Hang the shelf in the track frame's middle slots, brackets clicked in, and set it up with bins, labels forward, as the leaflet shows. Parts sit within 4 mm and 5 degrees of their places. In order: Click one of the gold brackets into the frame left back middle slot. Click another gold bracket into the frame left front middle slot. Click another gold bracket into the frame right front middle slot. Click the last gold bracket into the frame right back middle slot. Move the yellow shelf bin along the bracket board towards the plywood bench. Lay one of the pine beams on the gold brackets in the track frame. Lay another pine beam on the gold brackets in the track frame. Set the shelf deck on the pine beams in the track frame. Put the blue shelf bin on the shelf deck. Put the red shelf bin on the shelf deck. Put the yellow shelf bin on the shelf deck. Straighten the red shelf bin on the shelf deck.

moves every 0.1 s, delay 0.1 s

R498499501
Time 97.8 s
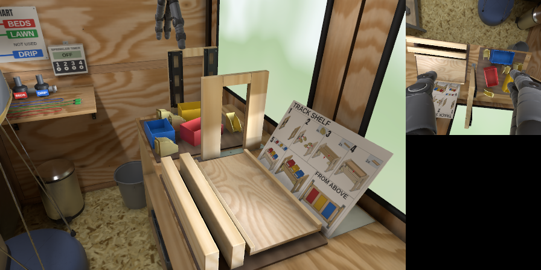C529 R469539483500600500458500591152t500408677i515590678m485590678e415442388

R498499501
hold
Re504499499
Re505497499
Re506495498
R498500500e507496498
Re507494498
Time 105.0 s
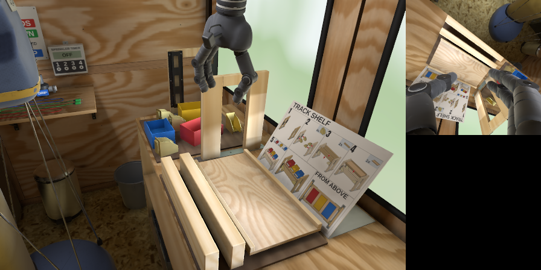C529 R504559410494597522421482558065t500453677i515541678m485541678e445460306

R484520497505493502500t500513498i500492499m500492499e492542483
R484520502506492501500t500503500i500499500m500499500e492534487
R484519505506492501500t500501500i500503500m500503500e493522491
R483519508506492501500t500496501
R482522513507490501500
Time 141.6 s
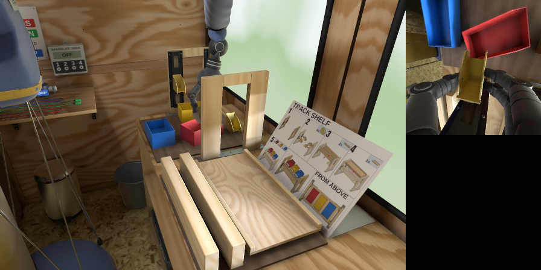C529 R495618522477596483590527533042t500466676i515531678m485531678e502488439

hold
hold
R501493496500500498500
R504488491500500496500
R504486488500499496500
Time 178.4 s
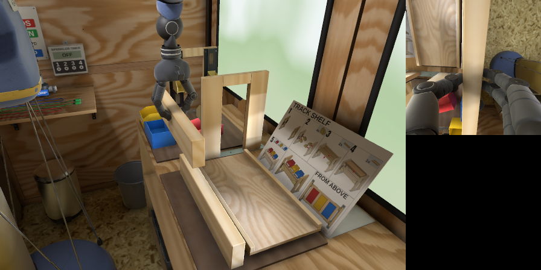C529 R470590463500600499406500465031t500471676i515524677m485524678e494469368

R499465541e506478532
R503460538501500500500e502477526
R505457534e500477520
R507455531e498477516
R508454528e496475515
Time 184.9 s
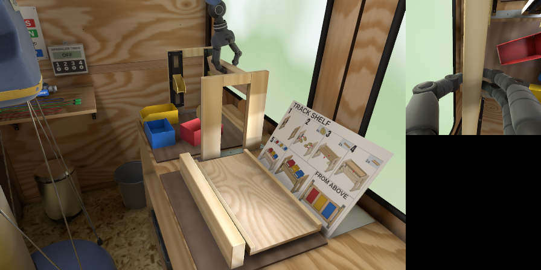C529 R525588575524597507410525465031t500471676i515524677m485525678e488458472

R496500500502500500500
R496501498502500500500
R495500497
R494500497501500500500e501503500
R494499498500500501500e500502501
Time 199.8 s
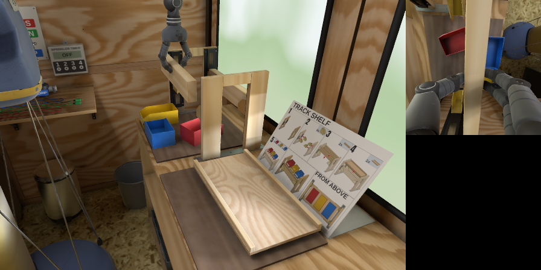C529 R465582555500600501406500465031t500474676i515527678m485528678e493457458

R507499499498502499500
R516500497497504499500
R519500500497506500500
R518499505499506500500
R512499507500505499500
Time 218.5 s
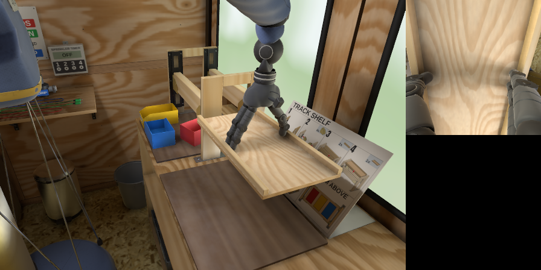C529 R537599437497600499407497463152t500404669i515589680m485589680e487479349

R511446507i500539465m500541462e501480507
R512446508i500539465m500541462e502480510
R512447509t500450456i500539465m500541462e502479511
R511447511t500450456i500540465m500542462e503479514
R509450515t500450456i500540465m500542462e503469520
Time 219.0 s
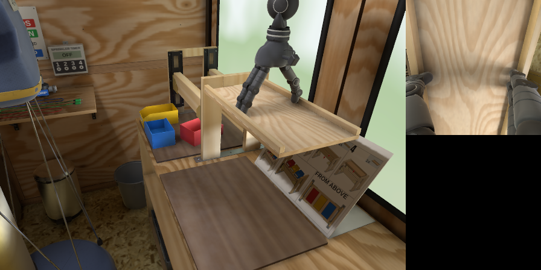C529 R544572441497600499407497463152t500404669i515589681m485589680e487467353

R506453521i500539465m500541462e502457527
R501457531t500449456i500539465m500541462e501451534
R495464539i500539465m500541462e501455538
R490474545t500449456i500539465m500541462e502464540
R486483548t500450456i500540465m500542462e505479538
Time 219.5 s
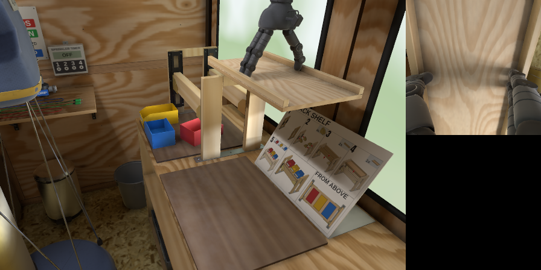C529 R544554458497600499407497464152t500404669i515589681m485589680e488444371

R483490548t500450456i500540465m500542462e507490536
R482493548t500450456i500540465m500542462e508495535
R482493548i500540465m500542462e507496536
R481493549t500450456i500540465m500542462e506496537
R480493550i500540465m500542462e506498538
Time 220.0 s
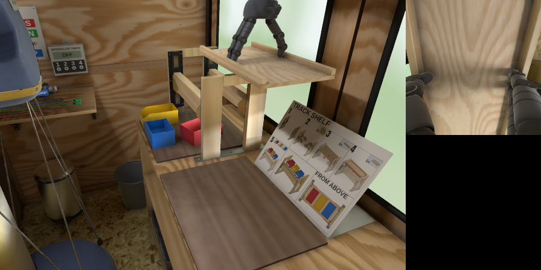C529 R536551485497600498407497464152t500404669i515589681m485589680e491439391

R481492550t500450456i500540465m500542462e505499538
R481493549t500450456i500540465m500542462e504499539
R481494548501500500500i500540465m500542462e503499539
R482493549t500450456i500540465m500542462e501499540
R482493548i500540465m500542462e500500542
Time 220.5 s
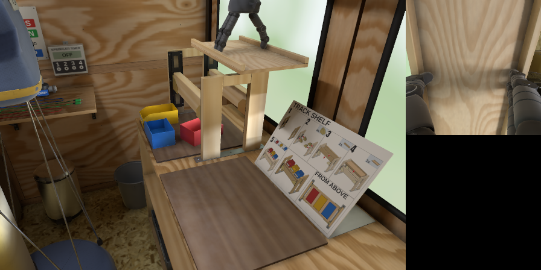C529 R527550512497600499407497465152t500404669i515589681m485589680e493437413

R481494548t500450456i500540465m500541462e494490546
R481495548i500540465m500541462e491487547
R480497549t500449456i500539465m500541462e493496546
R480501548i500539465m500541462e496505544
R480506546t500449456i500540465m500541462e496509543
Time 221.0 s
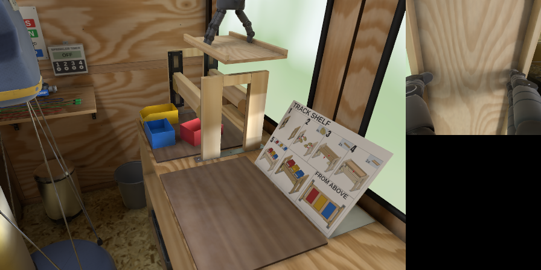C529 R517550538497600498407497464152t500404669i515589681m485589680e490434438

R480509545t500450456i500540465m500542462
R480512545t500450456i500540465m500542462
R479515543t500450456i500540465m500542462
R480516540i500540465m500542462
R482517536t500450456i500540465m500542462
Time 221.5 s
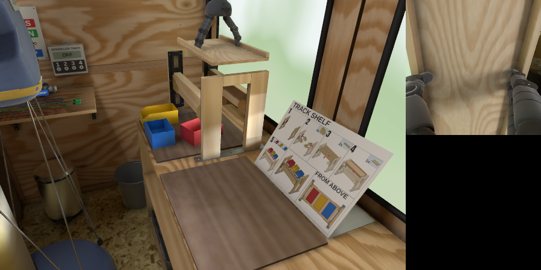C529 R508559562497600498407496464152t500404669i515589681m485589680e487442460

R486513526i500540465m500542462
R491507515t500450456i500540465m500542462
R496500506i500540465m500542462
Rt500450456i500540465m500542462
R498496500i500540465m500541462
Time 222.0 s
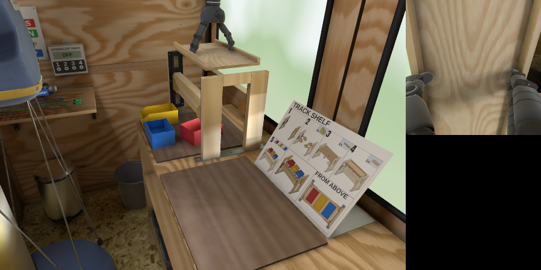C529 R504564570497600499407497464152t500404668i515589681m485589680e486446468

Rt500449456i500539465m500541462
Rt500449456i500539465m500541462
Rt500449456i500540465m500541462
Rt500450456i500540465m500542462
Rt500450456i500540465m500542462
Ri500540465m500542462
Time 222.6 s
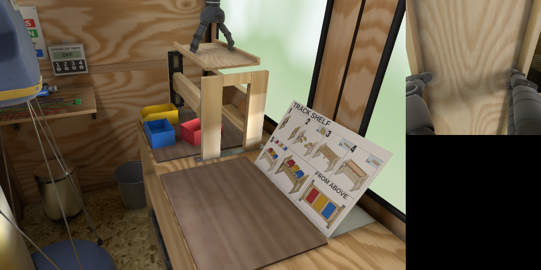C529 R504565570497600499407497464152t500404669i515589681m485589680e486446468

Rt500450456i500540465m500542462
R498496500i500540465m500542462
Rt500450456i500540465m500542462
Ri500540465m500542462
R497499497t500450456i500540465m500542462
R495504491i500540465m500542462e502502498
R495512490499500500500t500450456i500540465m500542462
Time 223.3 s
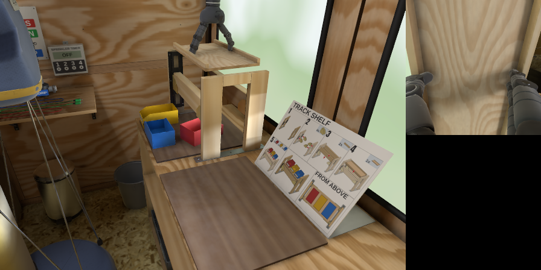C529 R504566568497600499407497464152t500404668i515589681m485589680e486446466

R496518493i500540465m500542462
R497524498t500449456i500540465m500542462
R498526500t500449456i500540465m500541462
R498526500t500449456i500540465m500541462
R499522500t500450456i500540465m500542462
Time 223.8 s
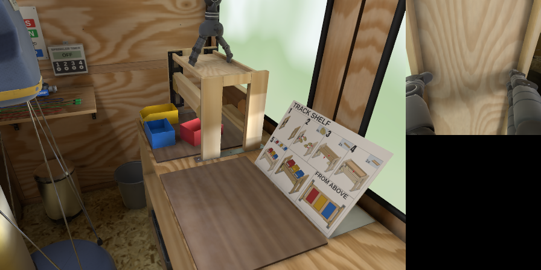C529 R503581567497600498407496464152t500403669i515589681m485589681e489455467

R498519501t500450456i500540465m500542462
R497514501i500540465m500542462
R497509502t500450456i500540465m500542462
R497502503t500450456i500540465m500542462
R496497505i500540465m500542462
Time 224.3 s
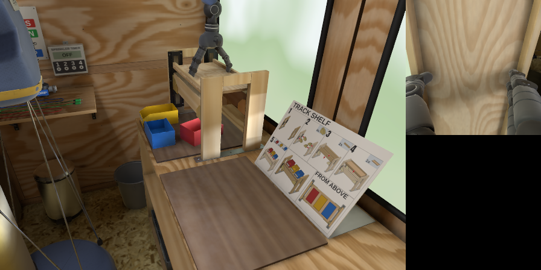C529 R503590567497600498407496464152t500403669i515589681m485589681e490461469

R496496505t500450456i500540465m500542462
R497496504i500540465m500542462
Rt500450456i500540465m500542462
Rt500450456i500540465m500542462
Ri500540465m500542462
R498496500t500450456i500540465m500542462
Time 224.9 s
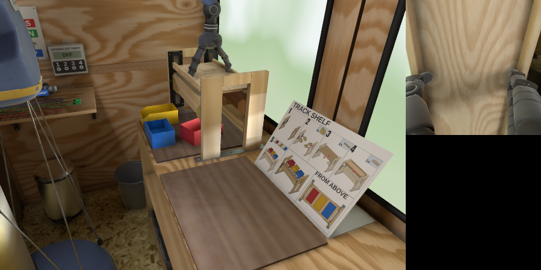C529 R502590569497600498407496464152t500403669i515589681m485589680e489461470

R498496499i500540465m500542462
R500498496t500450456i500540465m500542462e500500500
R501500495t500450456i500540465m500542462e501501498
R499503497i500540465m500542462e501505501
R498504500t500450456i500540465m500542462e500507504
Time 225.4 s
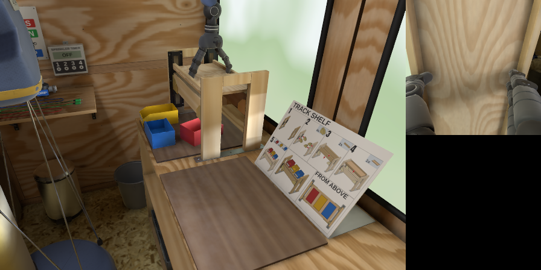C529 R503591567497600498407496464152t500404668i515589681m485589680e490461469

R498505501i500540465m500542462e500508504
R498505500t500450456i500540465m500542462e500508504
R498505500i500540465m500542462e500508504
R498502500t500450456i500540465m500542462e500506503
Ri500540465m500542462e499503504
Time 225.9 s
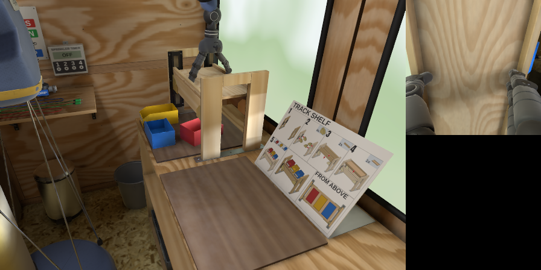C529 R503595567497600498407497464152t500404668i515589681m485589680e490464470

Rt500450456i500540465m500542462
Ri500540465m500542462
Rt500450456i500540465m500542462
Rt500450456i500540465m500542462
Rt500450457i500540465m500542462
Rt500450457i500540465m500542462
R498499500t500450457i500540465m500542462
R498500500i500540465m500542462
R499501500i500540465m500542462
Rt500450456i500540465m500542462
Rt500450456i500540465m500542462
Rt500450456i500540465m500542462
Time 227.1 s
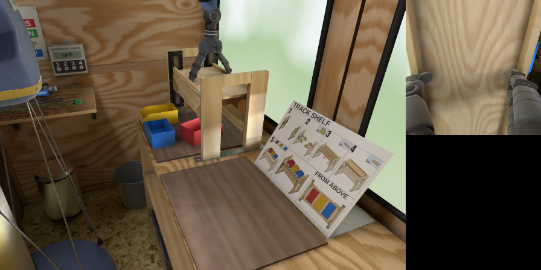C529 R503595567497600498407497464152t500404668i515589681m485589680e490464470

Rt500450456i500540465m500542462
Rt500478489i500526482m500529480
Rt500483494i500514491m500518489
Rt500492500i500512492m500514491
R498501500t500502505i500504498m500504498
Rt500504505i500501500m500501500
Ri500500501m500500501
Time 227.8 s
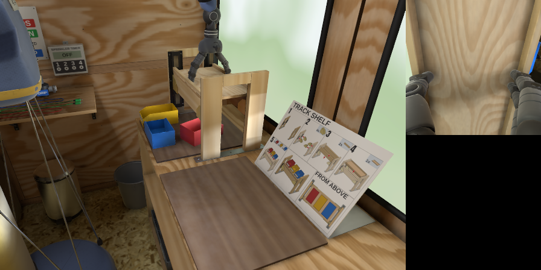C529 R503596568498600498407498464152t500405673i515591677m485591677e490464470

Rt500503503
Rt500504502
Rt500504502
R498497500t500504502
R497483499t500505503
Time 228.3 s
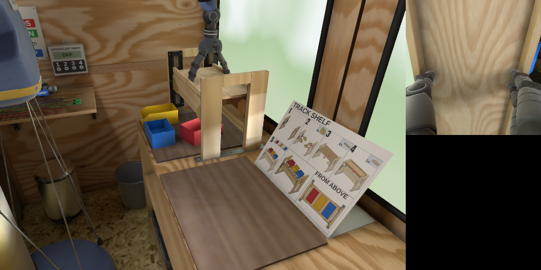C529 R503595568499600499407498464152t500406676i515590678m485590678e490464470

R490473496t500509501i500493500m500493500
R474473488t500512500i500488500m500488500
R461481480500500500500t500509499e504486481
R453491476t500508499i500490499m500490499e505491481
R449498476500500500500t500507499i500497499m500497499e505496483
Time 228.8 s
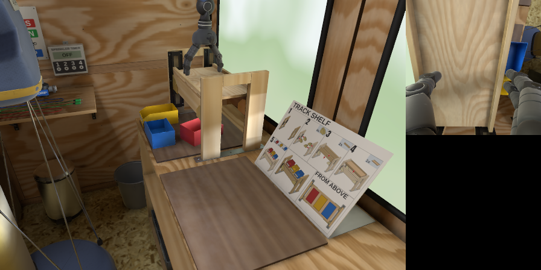C529 R491585561498600499407498464136t500420677i515578679m485578679e491455461

R449501476500500500500t500506499i500496499m500497499
R449501476500499500500t500502500i500498500m500498500
R449502476t500511503i500485502m500485502
R448506477500499500500t500501500i500498500m500497500e502504497
R451515480t500508501i500491501m500492501e502508502
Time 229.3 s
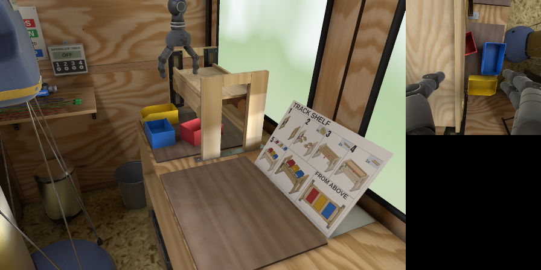C529 R463586548500600500407500463116t500430678i515568679m485568679e493455455

R459527483500500500500t500496498i500505499m500505499
R473541489
R483550493
R488554494e505541510
R489553493e504538508
